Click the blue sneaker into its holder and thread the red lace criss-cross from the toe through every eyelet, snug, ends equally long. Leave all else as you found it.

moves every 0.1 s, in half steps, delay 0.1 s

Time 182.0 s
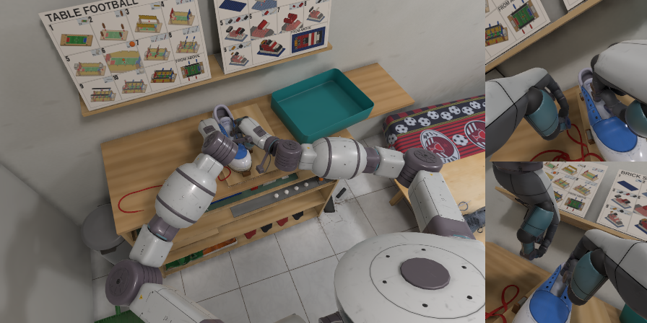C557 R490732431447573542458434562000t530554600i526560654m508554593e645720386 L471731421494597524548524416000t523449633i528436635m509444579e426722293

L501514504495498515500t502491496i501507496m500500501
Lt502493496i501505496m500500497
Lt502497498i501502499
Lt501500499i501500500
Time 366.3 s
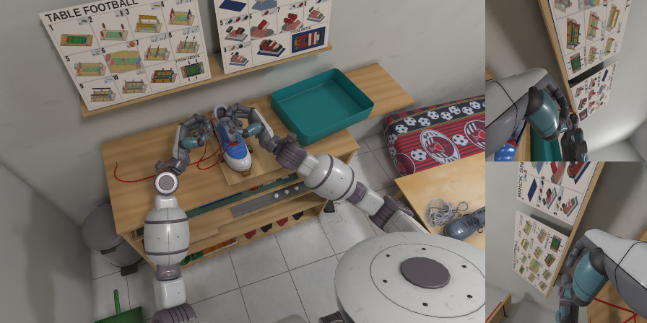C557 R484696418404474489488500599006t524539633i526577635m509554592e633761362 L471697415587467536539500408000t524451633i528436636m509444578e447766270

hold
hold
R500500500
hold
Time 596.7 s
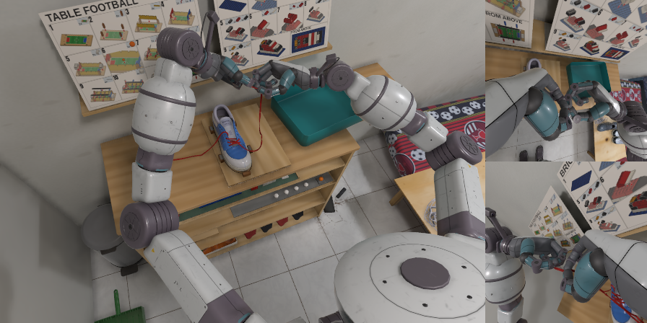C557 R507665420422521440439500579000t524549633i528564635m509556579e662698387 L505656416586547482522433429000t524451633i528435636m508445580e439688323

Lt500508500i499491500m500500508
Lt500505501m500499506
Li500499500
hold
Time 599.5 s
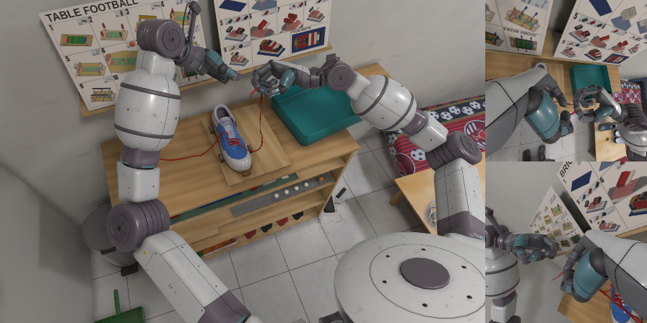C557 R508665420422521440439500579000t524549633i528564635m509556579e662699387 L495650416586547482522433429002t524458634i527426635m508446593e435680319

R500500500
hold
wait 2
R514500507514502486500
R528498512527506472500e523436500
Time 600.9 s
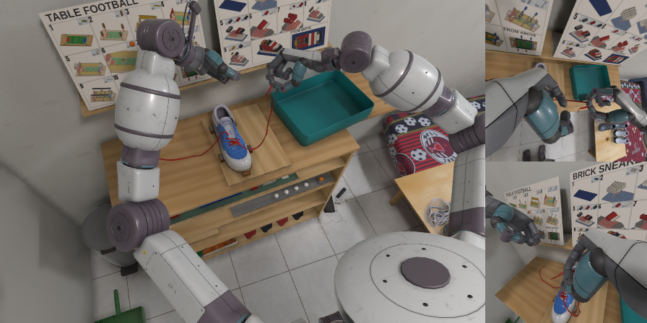C557 R521667428442576470445491583000t524549633i528564635m509556579e668673387 L495650416586547482522433429001t524458634i527426635m508446593e435680319

R518502509519504477500
hold
hold
hold
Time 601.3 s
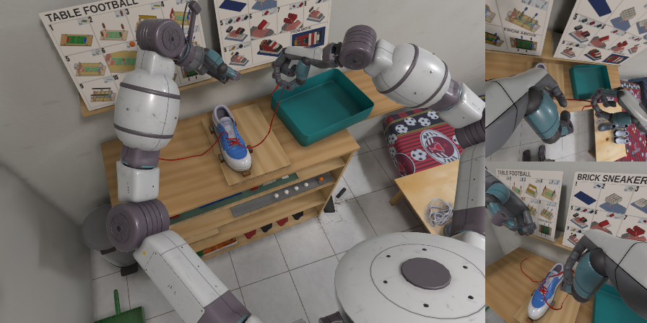C557 R526668430455587483445488583000t524549633i528564635m509556579e668667386 L495650416586547482522433429001t524458634i527426635m508446593e435680319

hold
hold
R499500497
hold
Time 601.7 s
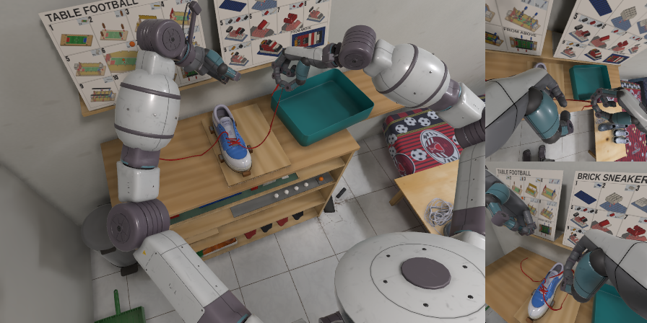C557 R526668430455587482445488583000t524549633i528564635m509556579e668667386 L495650416586547482522433429001t524458634i527426635m508446593e435680319

R498500499
hold
hold
hold
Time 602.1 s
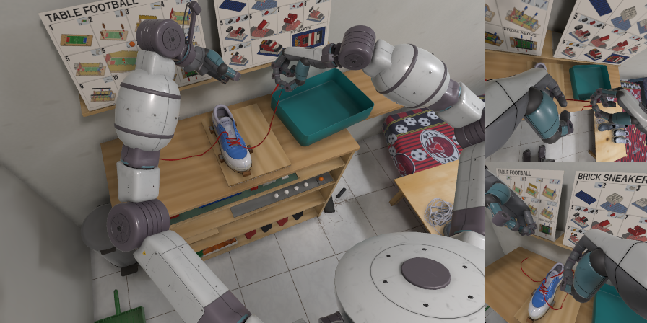C557 R526668430455587482445488583000t524549633i528564635m509556579e667667387 L495650416586547482522433429001t524458634i527426635m508446593e435680319

hold
hold
hold
hold
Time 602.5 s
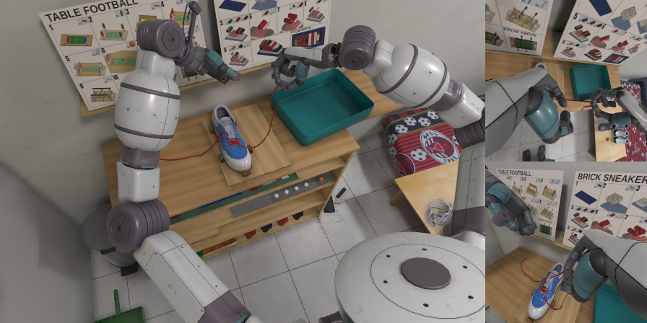C557 R526668430455587482445488583000t524549633i528564635m509556579e667667387 L495650416586547482522433429001t524458634i527426635m508446593e435680319

hold
hold
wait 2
R540500514503500497500 L487512489516508508500
R579498528506500496500 L475524480534514517500
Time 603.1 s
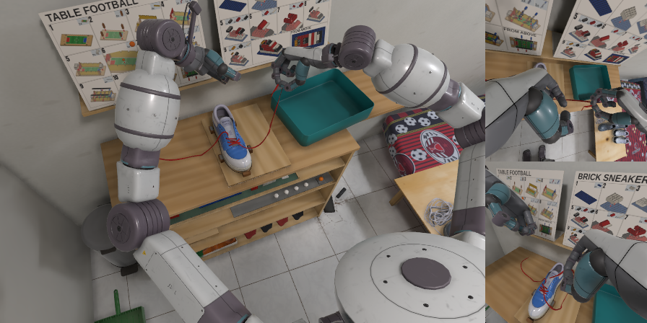C557 R526668430455587482445488583000t524549633i528564635m509556579e668667387 L495651416586548482522434428001t524458634i527426635m508446593e435680319

R598504535504502495500 L469530474542516519500
R592514535504502495500e558508470 L470526472542518519500
R581534540501506496500e556514469 L467530473542518519500
R571550540501510498500e554520468 L466532477543518517500
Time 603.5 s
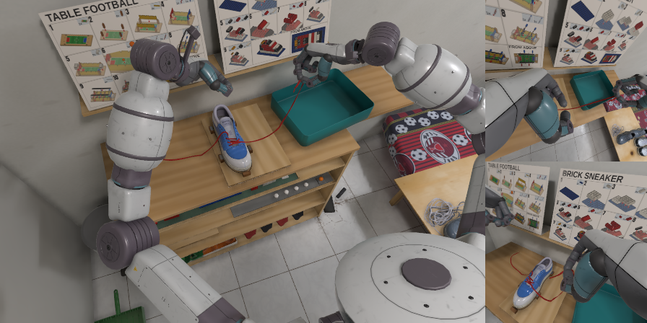C557 R546670437458590486446487583000t524549633i528564635m509556579e679669381 L488657410576564489519462410001t524458634i527426635m508446593e428688311

R556562535501512498500e544522473 L469534478541518517500
R537570526503514499500e536522477 L473538482540516519500
R510576514505518498500 L475546487538510520500
R486578503507522498500 L477552494537502522500
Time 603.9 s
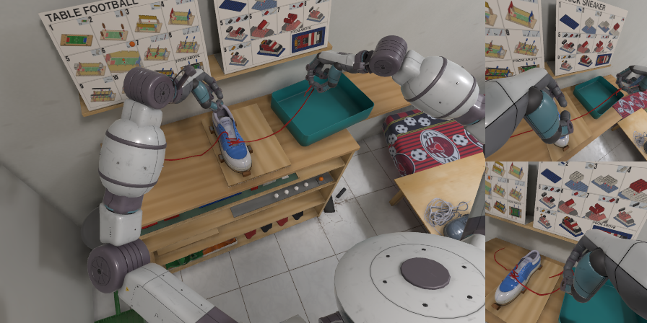C557 R556683444457590491454486588000t524549633i528564635m509556579e688674375 L482665407565576502511493401001t524458634i527426635m508446593e421698299

R466578494510526497500 L482566504534492523500
R453574489511526498500 L485572512532486522500
R443560486509522499500e466518524 L489576517530482523500
R439550487507518498500e453512530 L493580521532482524500e493552449
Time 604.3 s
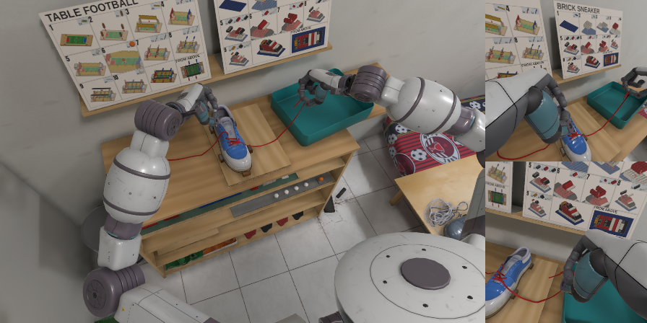C557 R549699443458591505470481593000t524549633i528564635m509556579e687679376 L477679409551582525517520403001t524458634i527426635m508446593e417709287

R435540487505516498500e445512534 L492582523532482524500
R430532488505516498500e436514537 L492582523532482524500
R429532485505516498500e430516536 L492584523532482524500
R429530485506516500500e428516534 L494580521530482523500
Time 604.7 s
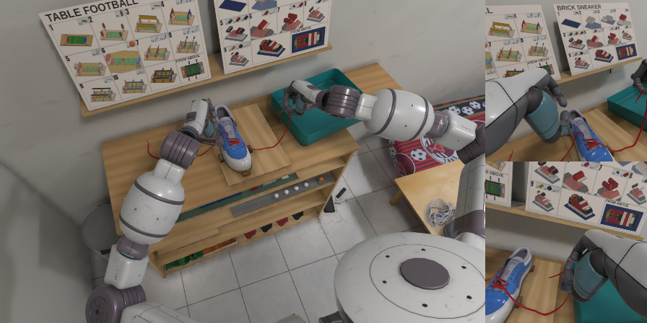C557 R535707441460591513481478596000t524549633i528564635m509556579e676682383 L475696415531581550523544413001t524458634i527426635m508446593e417720277

R431530486506516500500e420516533 L498550512520488516500
R436528488505516498500e423516530 L501520504
R458516491e451508518
hold
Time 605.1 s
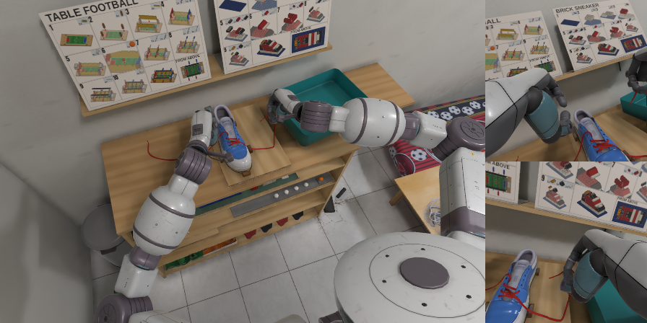C557 R521713439462590520491475596000t524549633i528564635m509556579e660685390 L473704418520577561524556421001t524458634i527426635m508446593e420730273

hold
hold
R500500500
hold
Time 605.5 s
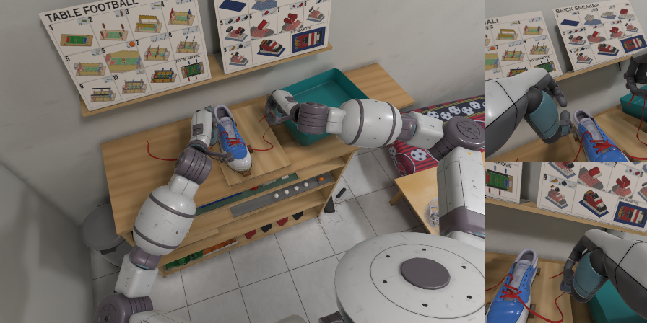C557 R521713438463590521491474596000t524549633i528564635m509556579e658685391 L474704417520577561524556421001t524458634i527426635m508446593e420730273

R497502501
L498500499
hold
hold
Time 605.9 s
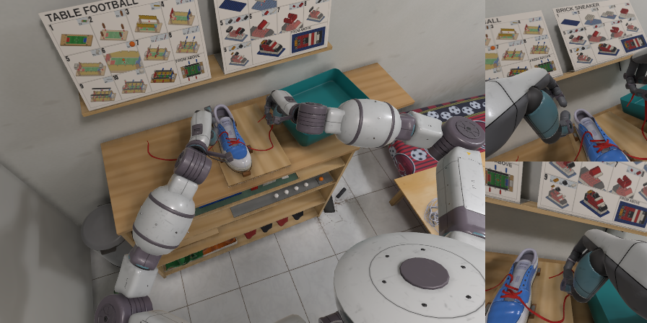C557 R521713439463590521491474596000t524549633i528564635m509556579e658685391 L473704417520577561524556421001t524458634i527426635m508446593e420730273

hold
hold
hold
Lt512495502i498488506m500500506
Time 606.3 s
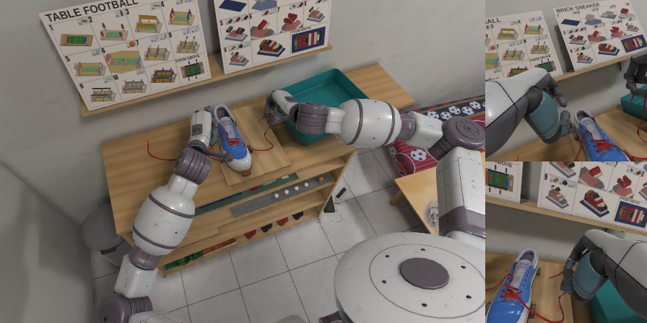C557 R521713439463590521491474596000t524549633i528564635m509556579e658685391 L473704417520577561524556421001t524458634i527426635m508446593e420730273

Lt540477499i498459512m498490535
Lt555457487i502422500m497440561
Lt547441470i509417482m497385540
Lt516437459i510445478m500383502
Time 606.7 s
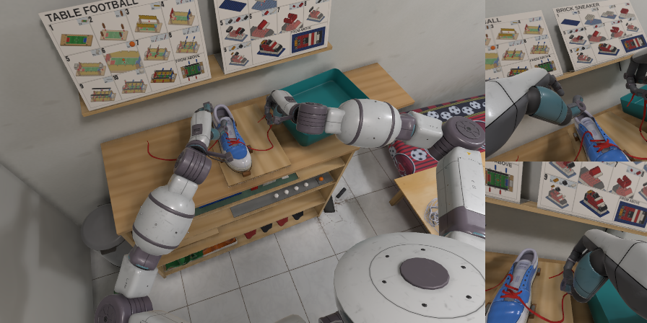C557 R521713439463590521491474596000t524549633i528564635m509556579e658685391 L473704417520577561524556421018t573430630i526366645m505416647e420730273

Lt494454467i509478485m502426476
Lt488474480i505493494m501475483
Lt490493497i499506506m500502501
Lt495514510i490542528m499544521
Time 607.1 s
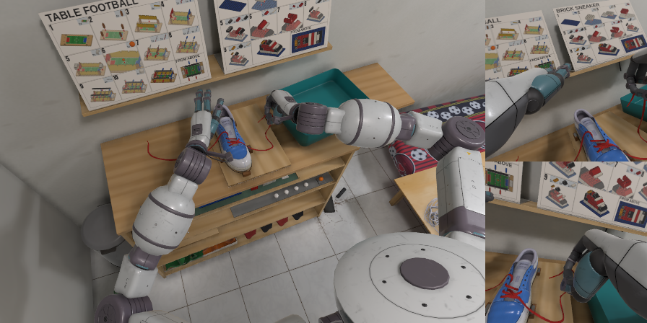C557 R521713439463590521491474596000t524549633i528564635m509556579e658685391 L473704417520577561524556421031t578374591i537328625m506317633e420730273

Lt488534517i489582533m500604507
Lt476549512i493593521m502614464
Lt462555498i498569503m503578440
Lt468540492i500534496
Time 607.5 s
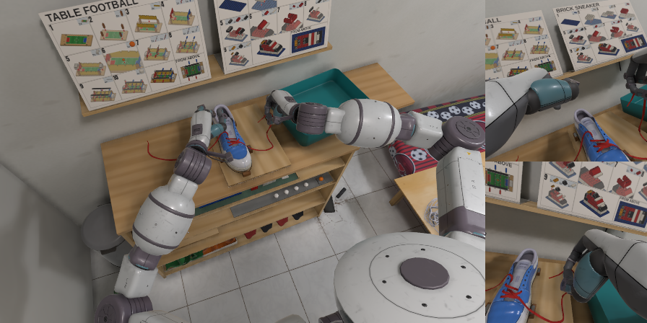C557 R521713439463590521491474596000t524549633i528564635m509556579e658685391 L473704417520577561524556421000t557412608i525415659m507434626e420730273

Lt480523493m501505482
Li501504499m500501494
Lt498502499
Lt498502499i501504499
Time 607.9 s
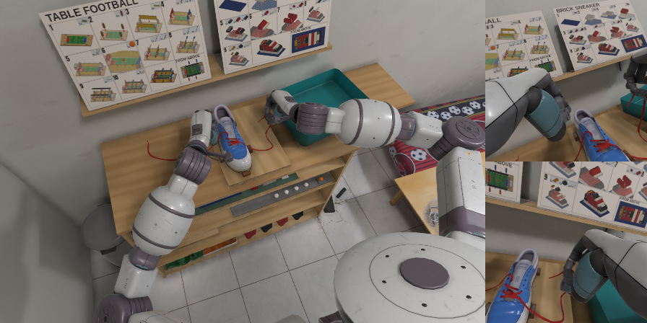C557 R521713439463590521491474596000t524549633i528564635m509556579e658685391 L473704417520577561524556421000t531444600i525435655m508446594e420730273

Li500504499
Li500504499
R500500500500502500500 L499502502i500503499
R485516501503506499500 L508518513499502504500
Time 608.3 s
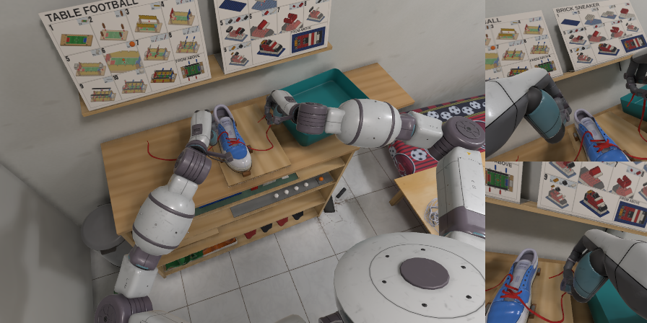C557 R521713439463590521491474596000t524549633i528564635m509556579e658685391 L473704417520577561524556421000t530445600i526439654m508446593e420730273

R466536500505510498500 L520540528497502509500
R453552500506514496500 L528554540496502511500
R451552501508516496500e431522515 L529560544497504514500
R456548499508512496500e438518512 L529558542497504514500
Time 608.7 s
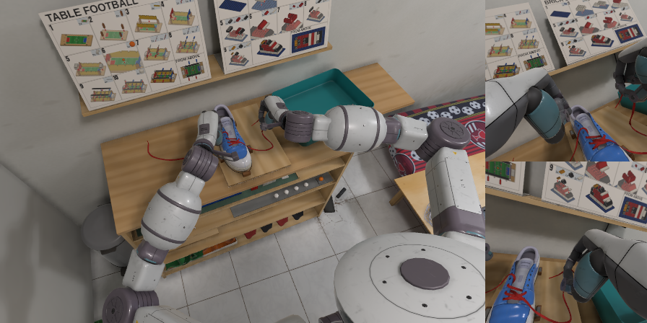C557 R514721439466590526499472596000t524549633i528564635m509556579e650689393 L477712424517579559520555419000t530446600i526440654m508446593e423733277

R462542499505510498500e446518508 L528556540498504512500
R469538497503508497500 L525552537499502510500
R469534497503508499500 L518550532497502508500
R477524498 L512548526
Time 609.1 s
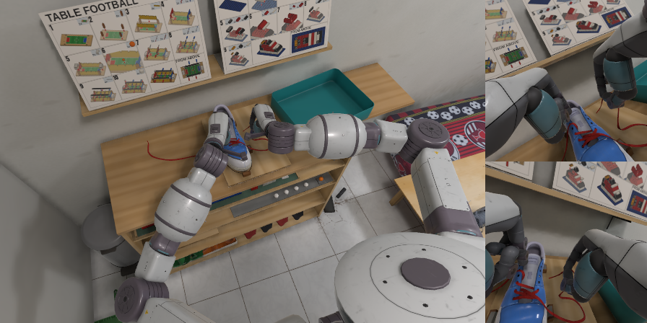C557 R506729439470590532505468595000t524549633i528564635m509556579e638693395 L482724432511582557513555418000t530446600i526440654m508446593e428736284

R490512499503502499500 L505544521
L503530514
R503498499500500500500 L502512505502500501500
L500502500
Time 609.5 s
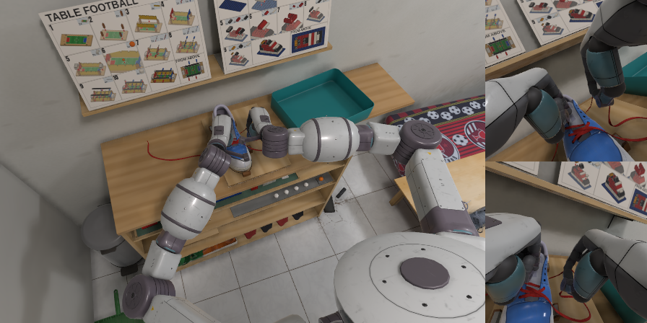C557 R504732439471590533506467594000t524549633i528564635m509556579e634695395 L484732436511582556512555417000t530446600i526440654m508446593e432740286

R500500500
hold
hold
hold
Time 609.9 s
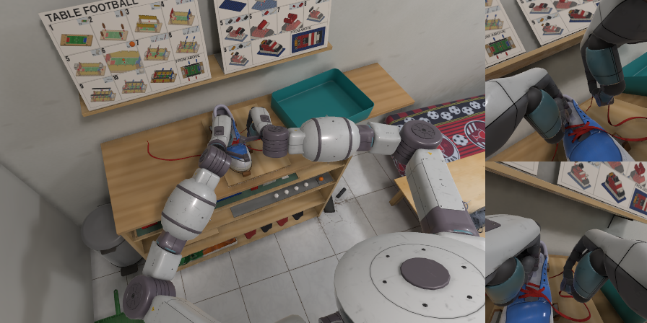C557 R504732439471590533506467594000t524549633i528564635m509556579e634695395 L484732436511582557512555418000t530446600i526440654m508446593e432741286

R502500501
L502498501
hold
L500500500
hold
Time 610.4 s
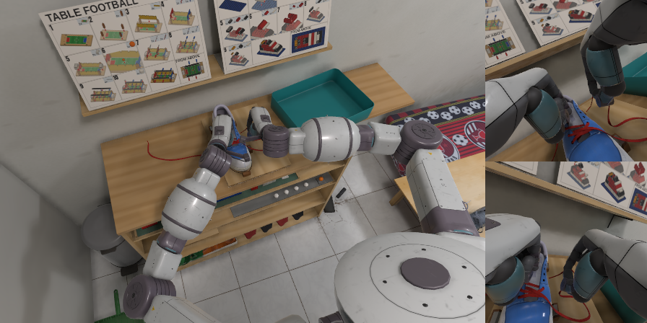C557 R505732439471590533506467594000t524549633i528564635m509556579e634695395 L484732436511582557512555418000t530446600i526440654m508446593e432741286

L500502500
R497504501 L499510502
R496508501 L498518506
R494510500 L497522508e500502500
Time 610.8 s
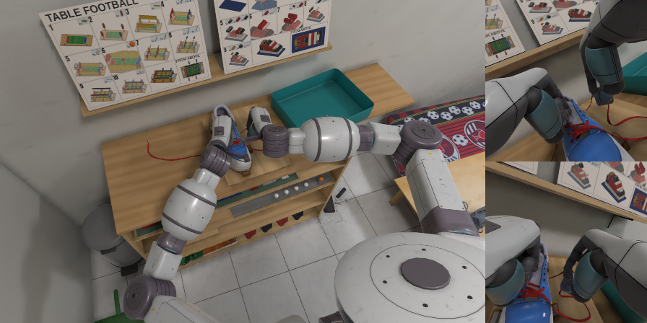C557 R504732439471590533506467594000t524549633i528564635m509556579e634695395 L484733436511582556512555418000t530446600i526440654m508446593e432741286

R494508500 L500520506
L498518506
L498516506
R500500500 L499510504
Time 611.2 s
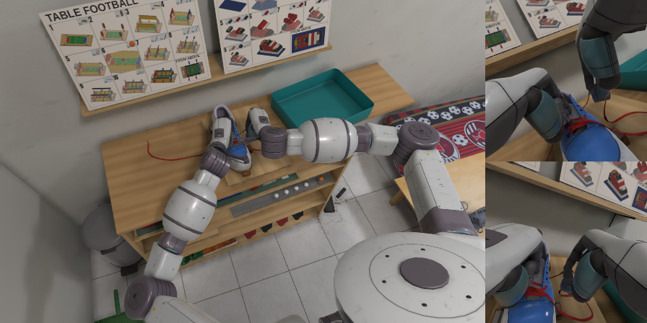C557 R503734439471590533506467594000t524549633i528564635m509556579e633696395 L483737437511582556512555418000t530446600i526440654m508446593e433742286

hold
L500502500
Lt500499500
hold
R498500499
R498502499
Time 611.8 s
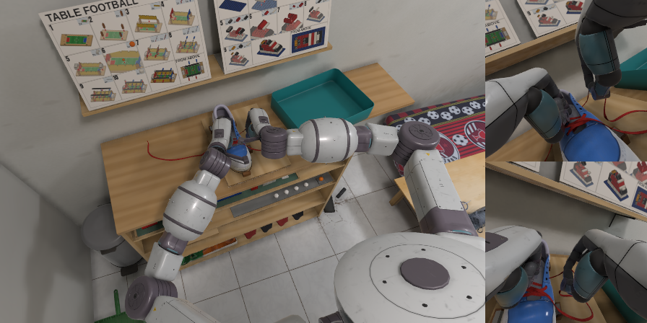C557 R503734439471590533506467594000t524549633i528564635m509556579e633696395 L483738438511582556512555418000t530445600i526440654m508446593e433742286

hold
hold
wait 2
R496502501
R492504497 Lt501499500
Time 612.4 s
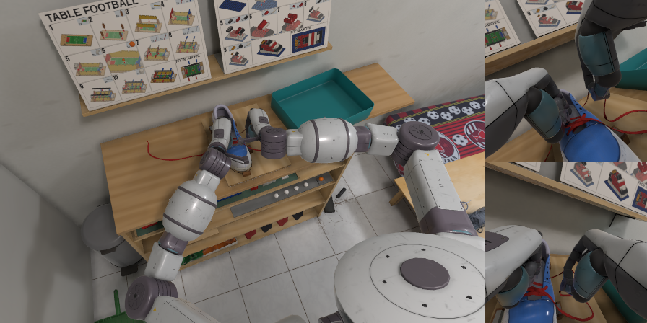C557 R503734439471590533506467594000t524549633i528564635m509556579e633696395 L483738438511582556512555418000t530445600i526440654m508446593e433742286

R491502495
R493498491e491494501
R491496488e493492502
R490496488
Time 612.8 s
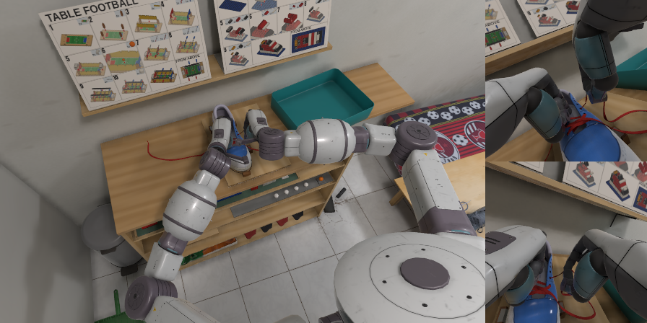C557 R501734437471590533506467594000t524549633i528564635m509556579e631696395 L483738438511582556512555418000t530445600i526440654m508446593e433742286

R490498488
R491500490 Lt500499500
R494506494
R498512495
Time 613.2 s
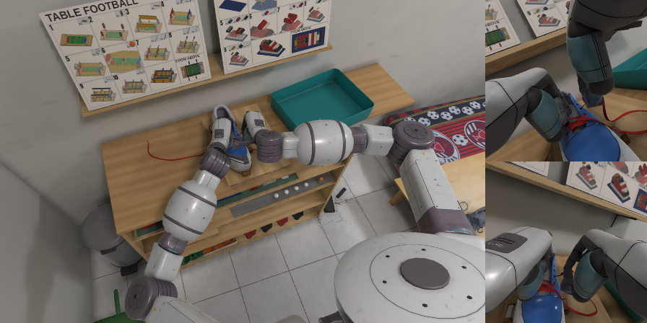C557 R499734435471590533506467594000t524549633i528564635m509556579e629696395 L483738438511582556512555418000t530445600i526440654m508446593e433742286

R498514495
R495514496
hold
R498504499 Lt500499500
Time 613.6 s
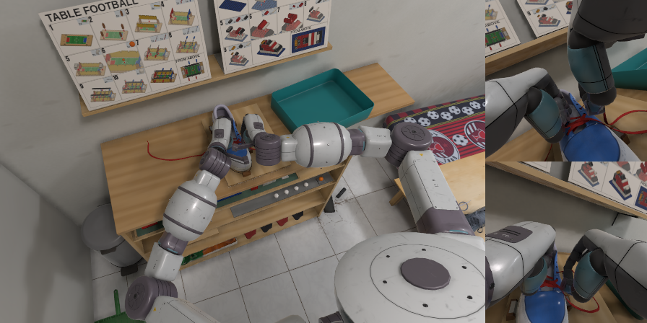C557 R498736434471590533506467594000t524549633i528564635m509556579e628698395 L483738438511582556512555418000t530445600i526440654m508446593e433742286

hold
Lt499499500
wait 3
R501496503 Lt500499500
R503492503
R505490504
